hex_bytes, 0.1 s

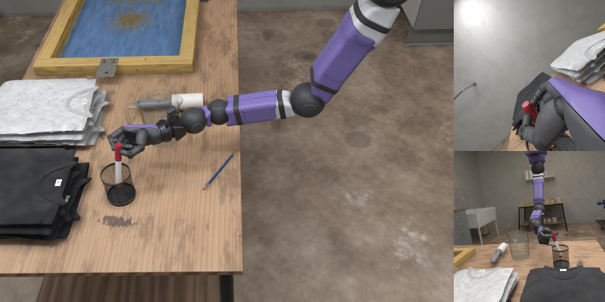R -318 874 842, -50 12 -86, -87 -2 50, 0, tips 18 33 104, 19 62 105, 7 32 74, -8 29 68, -17 31 59. Base. Camera 1879, -2 72 70, 100 3 0

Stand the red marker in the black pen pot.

7A4803820800800800FEC8027F380C80180C80B800800800800800800800800800800800800
